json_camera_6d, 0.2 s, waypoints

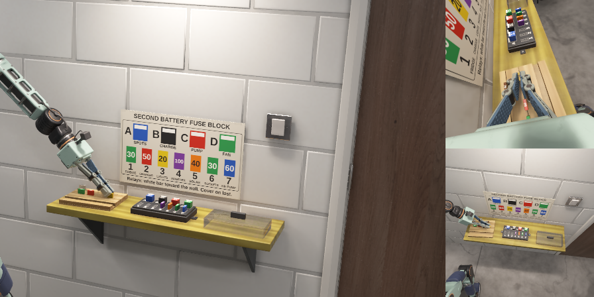R -366 130 1831, 64 77 1, -25 21 -95, 5. Base. Camera 1355, 6 -97 -23
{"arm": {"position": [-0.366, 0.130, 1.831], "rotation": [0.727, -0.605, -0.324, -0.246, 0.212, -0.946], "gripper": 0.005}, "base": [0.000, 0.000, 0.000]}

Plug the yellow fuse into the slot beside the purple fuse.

{"arm": {"position": [-0.366, 0.119, 1.828], "rotation": [0.727, -0.605, -0.324, -0.245, 0.212, -0.946], "gripper": 0.000}, "base": [0.000, 0.000, 0.000]}
